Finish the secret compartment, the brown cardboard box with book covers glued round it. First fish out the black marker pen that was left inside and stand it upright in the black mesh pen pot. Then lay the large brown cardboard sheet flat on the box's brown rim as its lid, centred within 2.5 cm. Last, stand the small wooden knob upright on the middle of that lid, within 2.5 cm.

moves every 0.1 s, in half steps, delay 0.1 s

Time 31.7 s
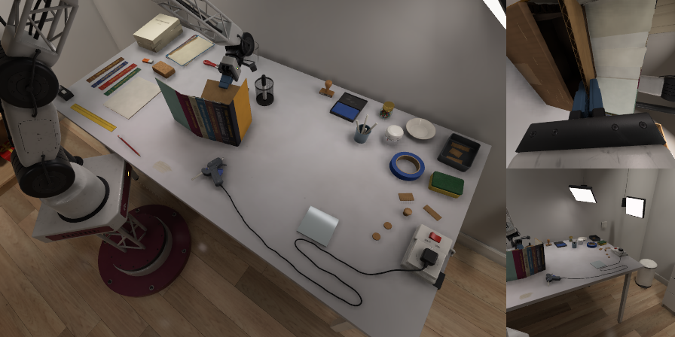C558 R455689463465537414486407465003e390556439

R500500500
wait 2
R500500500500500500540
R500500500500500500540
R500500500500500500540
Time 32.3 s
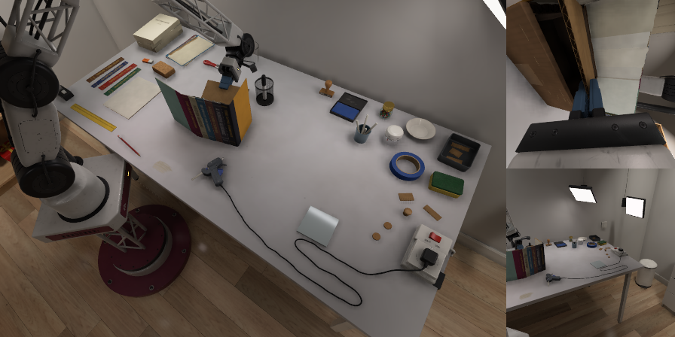C558 R455690463465538414486407465003e390556439

R500500500500500500540
hold
hold
hold
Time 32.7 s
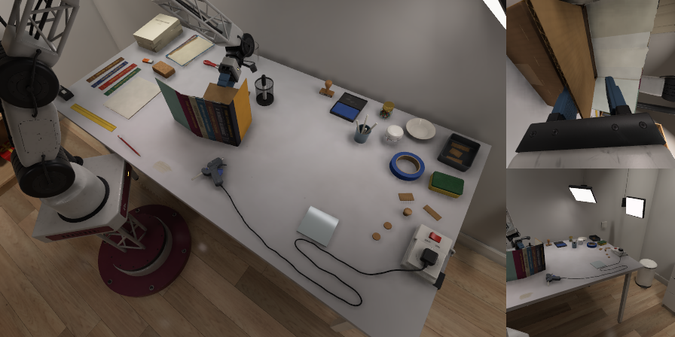C558 R455690463465538414486407465050e390556439

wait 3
R500512502
R502526502
R502532502
R501530504
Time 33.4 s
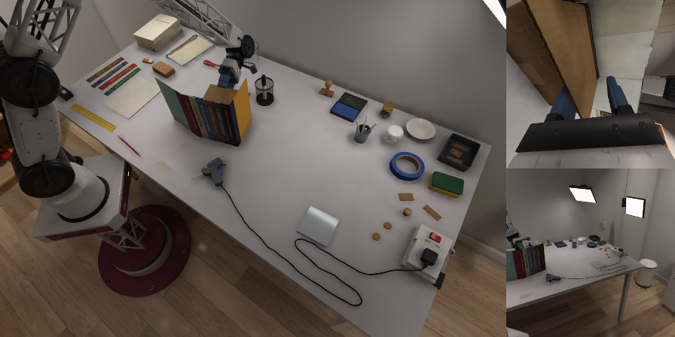C558 R455692463465537414486407465050e391558440

R502526510
R503522521
R507514535
R509506546502500498500
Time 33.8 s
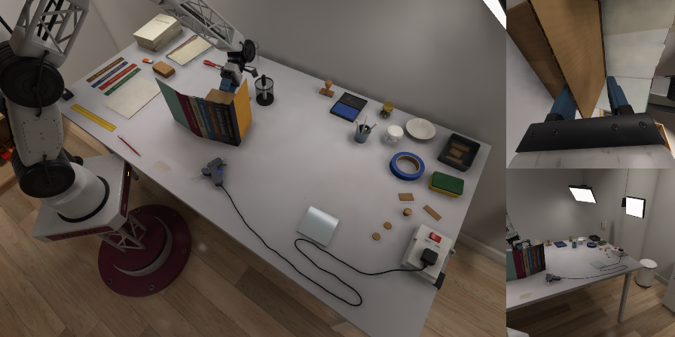C558 R456698465465537414486407465050e394561443

R510500542511500496500
R507498531519500493500
R507496523526500488500
R505496517533500485500
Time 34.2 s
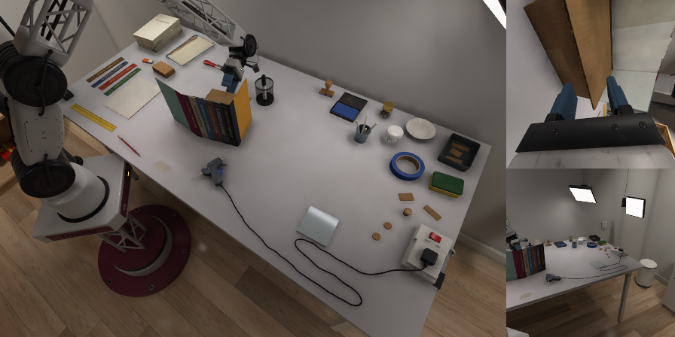C558 R457699474466545417483410459050e393562445

R504494513535500485500
R503496509534500487500
R500502498534500487500
R498506488537500485500
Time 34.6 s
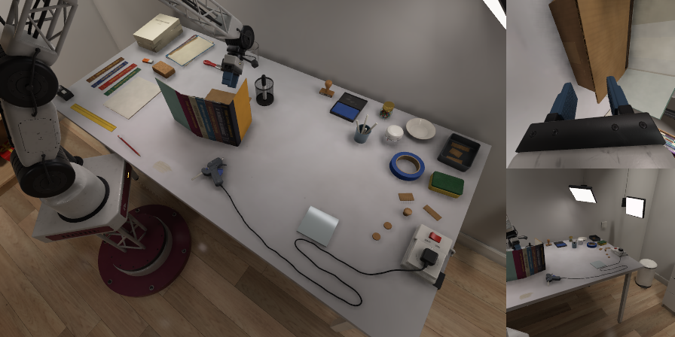C558 R458698477472566430475425439050e387555440

R498506484537500485500
R497506481533500485500
R492508474526500490500
R487508466517500495500
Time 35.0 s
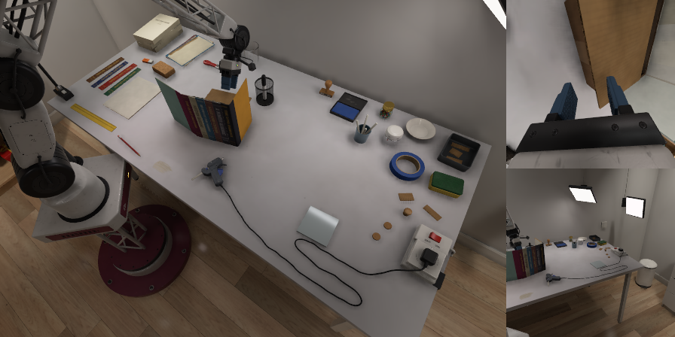C558 R458699474480584450468446422050e381547430

R486504461509500497500
R485500465502500498500
R487500468
R488500470
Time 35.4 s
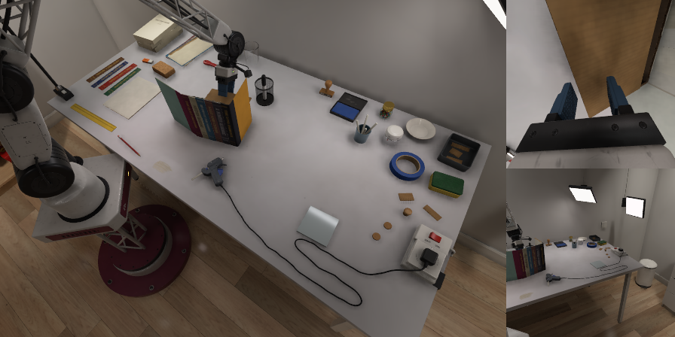C558 R455700466482588457467453418050e377543423

R488500472
R488500474
R492500485
hold
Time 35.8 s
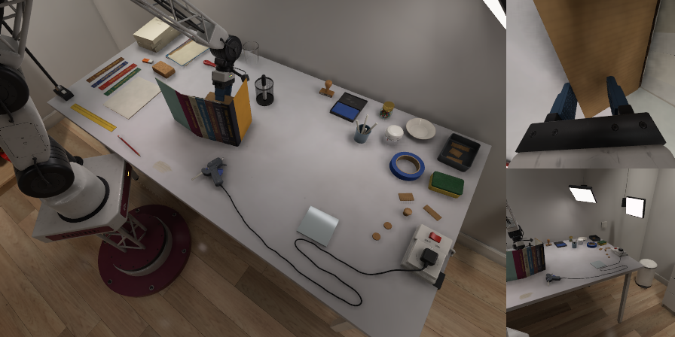C558 R452700460482588457467453418050e375541420

R500500500
hold
hold
R507478519
R516454539
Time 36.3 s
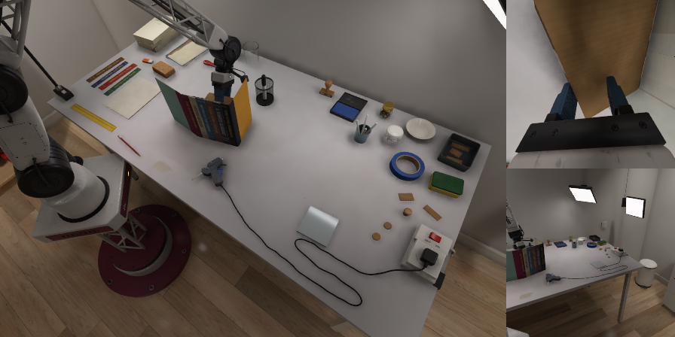C558 R452700460482588456467453418050e375541420

R533436552503500496500
R550430554505500491500
R568430547508502487500
R582438531510504485500
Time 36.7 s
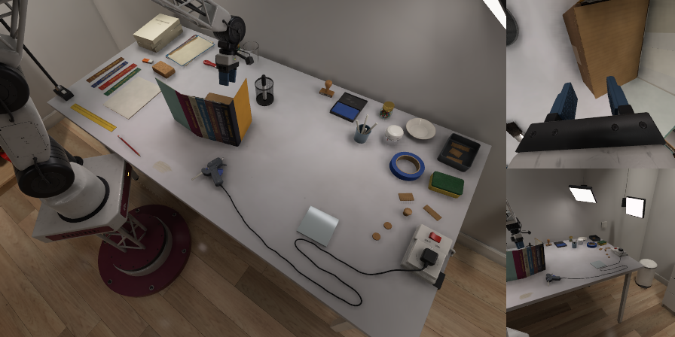C558 R461686471486590459465457417050e373539420

R596454507508508487500
R601468485506510489500
R602482469506510489500
R603488459506512489500
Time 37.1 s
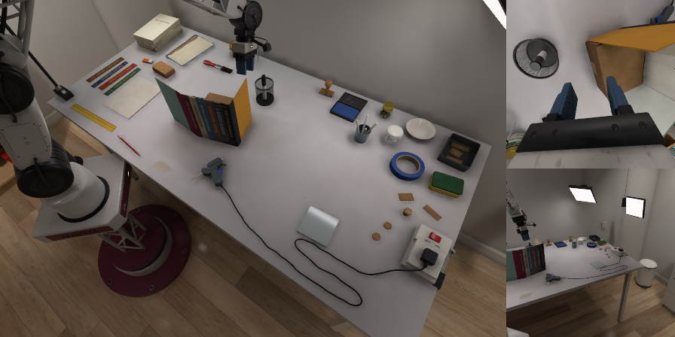C558 R481677471492593465456465417050e377540419

R601492451504512490500
R597494446503512492500
R592498439503512492500
R588500431501514492500
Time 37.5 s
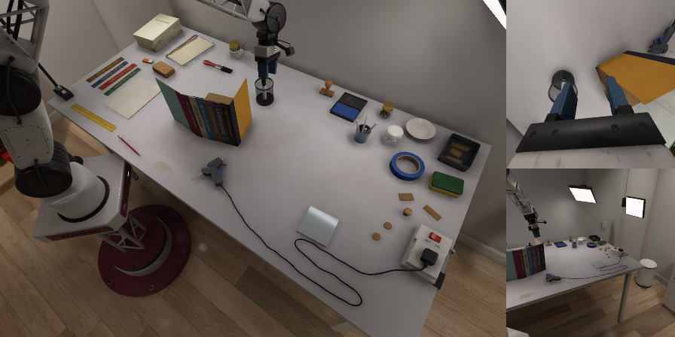C558 R502676460495595468447470421050e387544415

R580504425501514494500
R577508421501512494500
R573508418501512494500
R574508416501512494500
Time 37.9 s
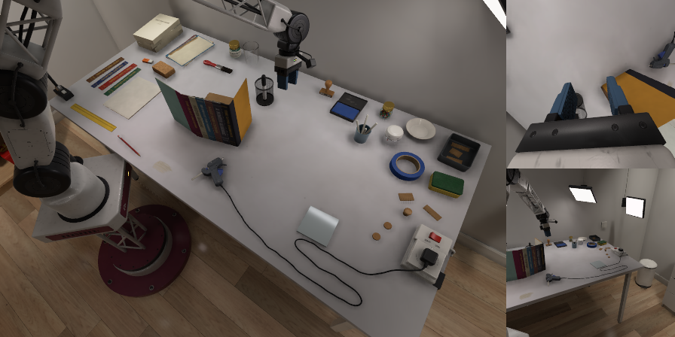C558 R520677444496595470438474426050e396548409

R572506416501512494500
R572510416501512494500
R572510416501512492500
R574508416501512492500
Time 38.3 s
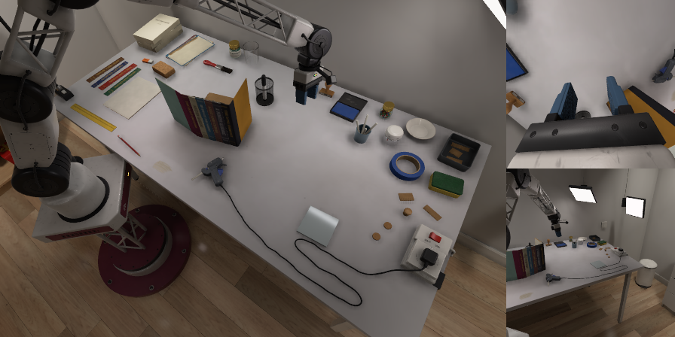C558 R535678426497596471430477432050e405552402

R572508416501512494500
R571506418501512492500
R572508416499510492500
R574508416499510492500
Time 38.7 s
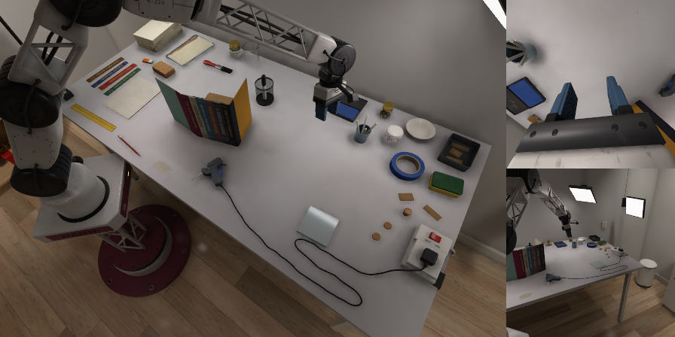C558 R551680408499596472423481438050e415558395

R574510416501510492500
R574508416501510492500
R572508416502510490500
R571508418500510490500
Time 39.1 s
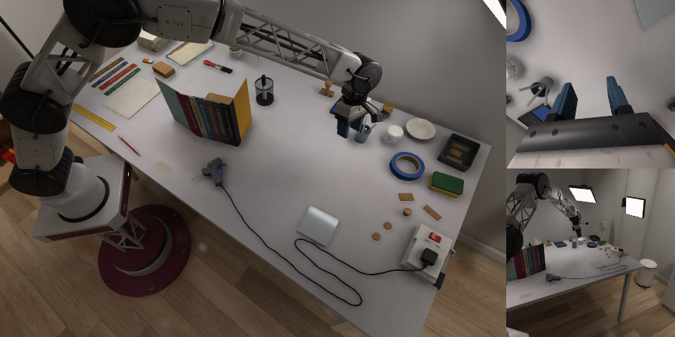C558 R566682391502596473418486444050e424565387

R574508416500510490500
R574510416500510490500
R574510416500508490500
R574514416500508490500
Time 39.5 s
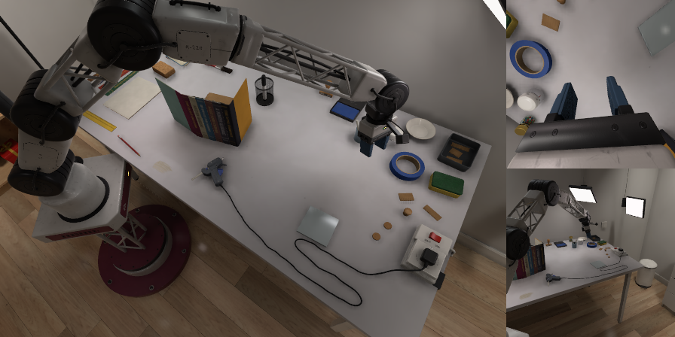C558 R582683373507596472413492451050e433574379

R571524418502508490500
R569534420502508490500
R564546425499506492500
R562556429499506494500
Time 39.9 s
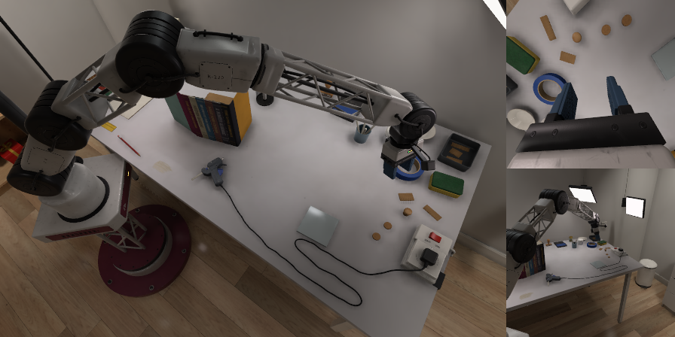C558 R597689355511596473410498456050e443585371

R558566436499506496500
R554570440
R542560452
R530544464500500498500
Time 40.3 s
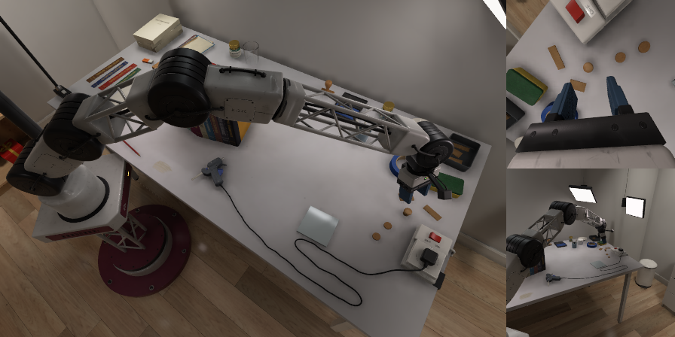C558 R609703341512595472409499459050e454602364

R517520482
R505508495
hold
hold
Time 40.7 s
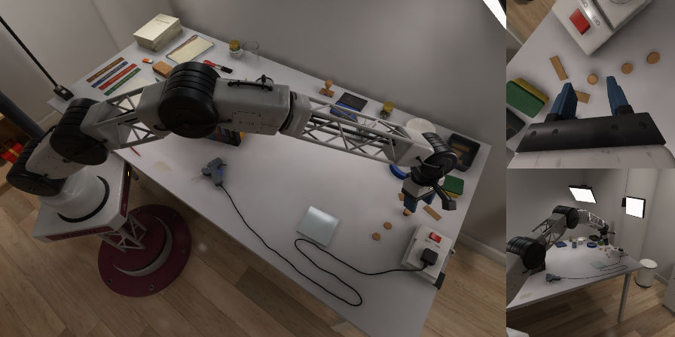C558 R612707338513595472409500459050e458609362

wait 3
R500500502
hold
hold
R500500500
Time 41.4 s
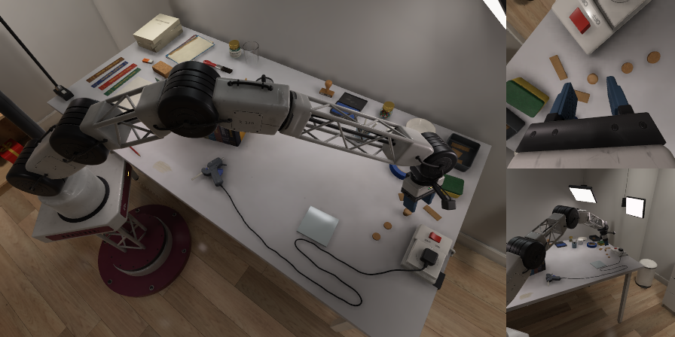C558 R612707338513595472409500459050e457609362

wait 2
R500528502
R499556504
R498568502
R500556500
R500550500
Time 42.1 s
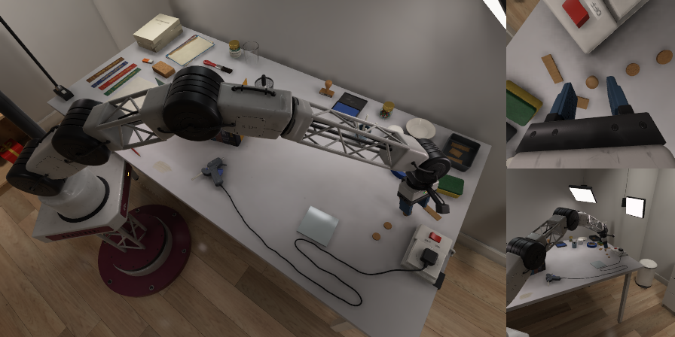C558 R612716339513595472409500459050e459613362

R500542502
R500522500
hold
hold
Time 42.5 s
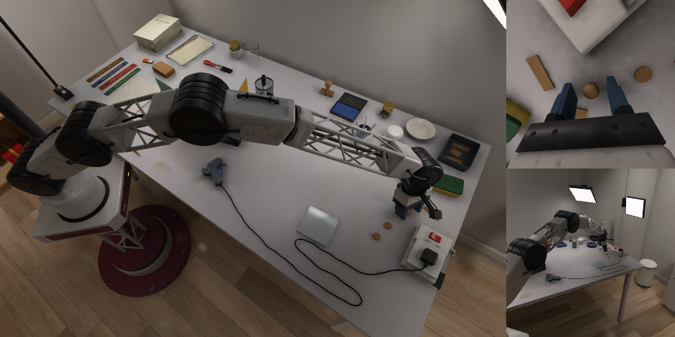C558 R612724339513595472409500459050e461617362

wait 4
R500500498
hold
hold
hold
R500500500500500500460
R500500500500500500460
R500500500500500500460
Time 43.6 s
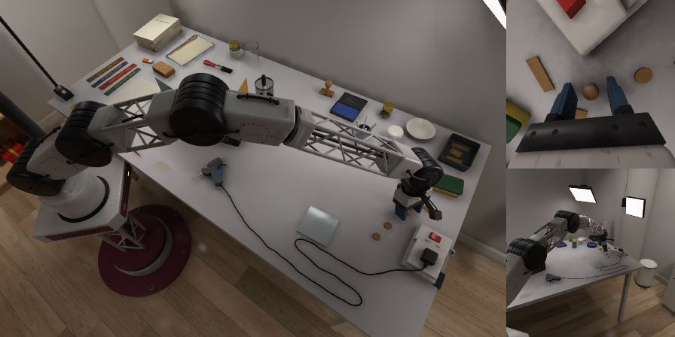C558 R612724338513595472409500459050e461617362

hold
R500500500500500500460
R500500500500500500473
hold
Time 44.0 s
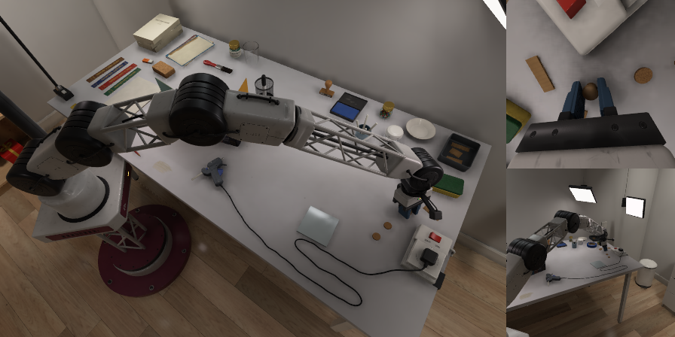C558 R612724338513595472409500459023e461617362

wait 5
R495468503
R491436507
R475412518
R453416531
R439414543498498502500
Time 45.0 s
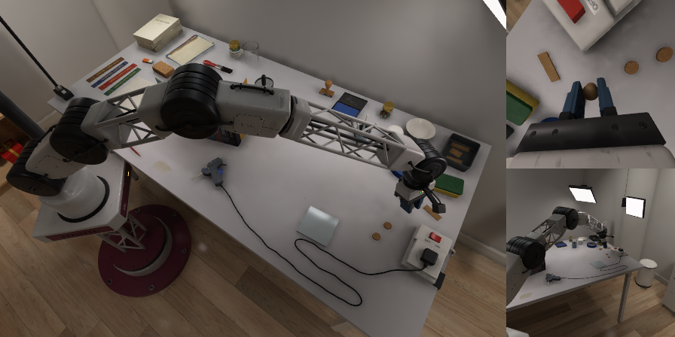C558 R609713340513595472409500459023e457608363

R430420548
R425426551498496502500
R426426549498496500500
R426428549498494500500
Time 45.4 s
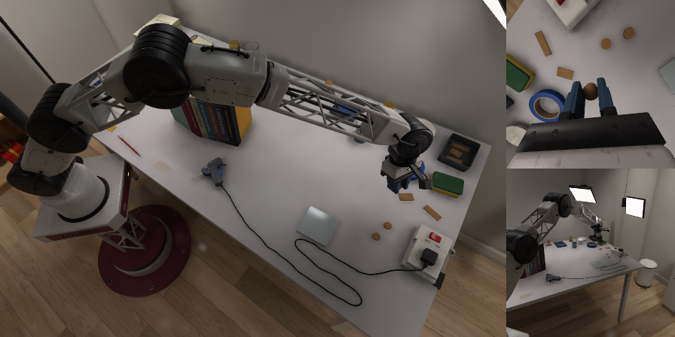C558 R595696350513595471410500457023e444587368

R425430551498494502500
R423432555498494502500
R421436555498494500500e427416525
R416444558498494500500
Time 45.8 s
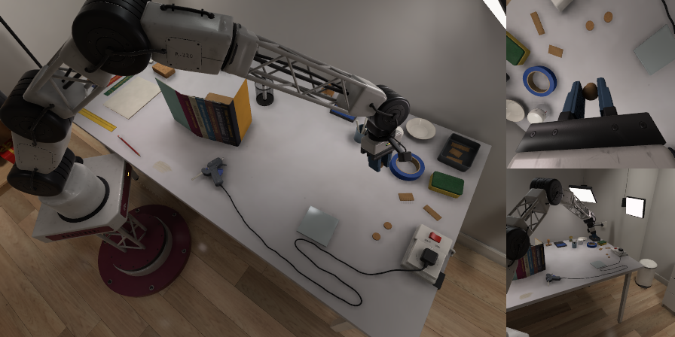C558 R579681361515594470412499453023e429569374

R414454562498494502500
R410462561498492502500
R409470563498492502500
R407474563498492502500
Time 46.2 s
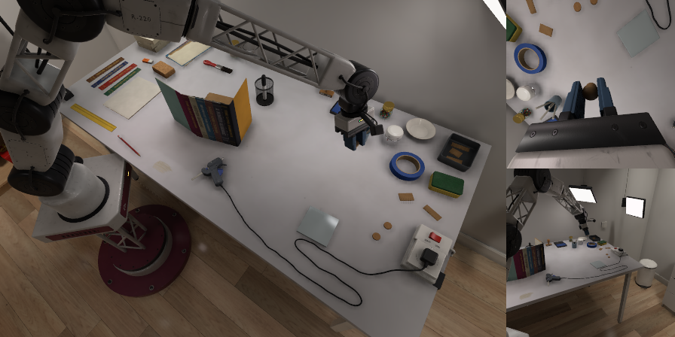C558 R560670373517593469414499449023e412553379

R407478565499490504500
R407480565499490504500
R407480567500490502500
R407478565500490502500
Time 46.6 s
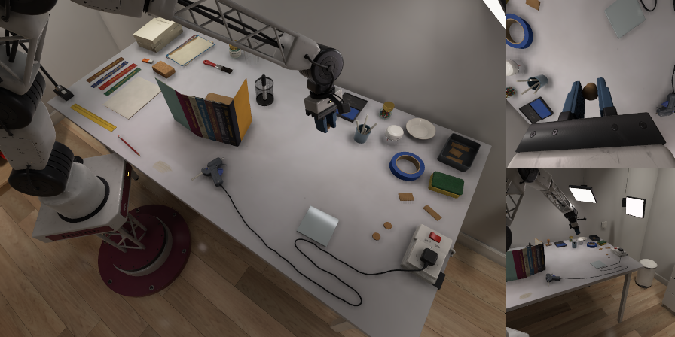C558 R541665387518593469418497443023e396543384

R407478565502490502500
R405482564502490500500
R405482566502488500500
R407482567502488500500
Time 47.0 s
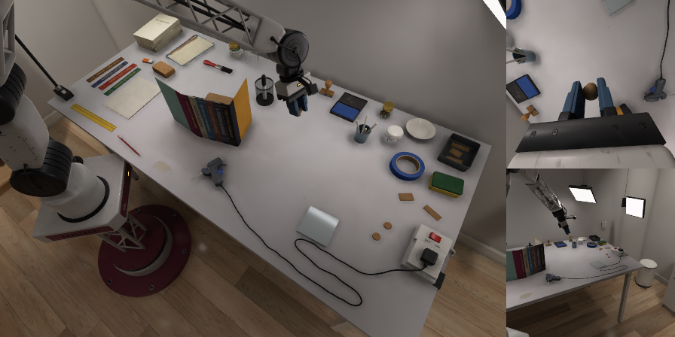C558 R521661400521593471423497437023e379534387

R407482565502488500500
R407486567502486500500
R407488567502486502500
R407492565504486503500
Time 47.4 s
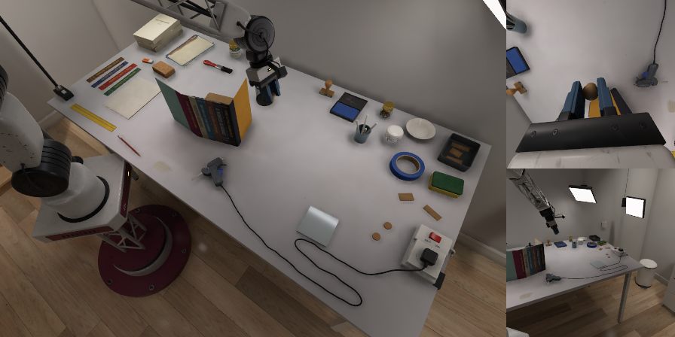C558 R501657414524593474429498429023e362528388

R405496566504486503500
R404498568504484503500
R405500566504484503500
R407502567504484503500
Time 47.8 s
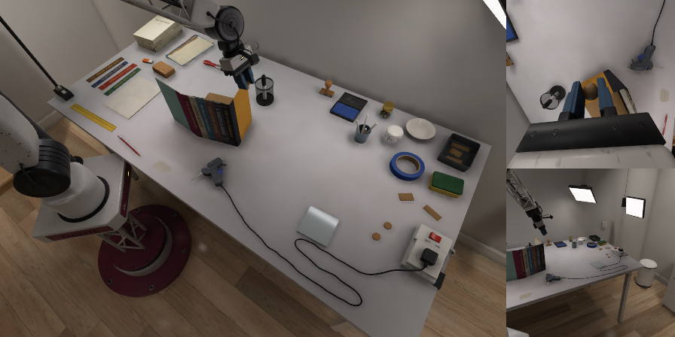C558 R480656429525594478437499422023e347523388

R407508567504486503500
R412526561504492503500
R419548552
R442578536
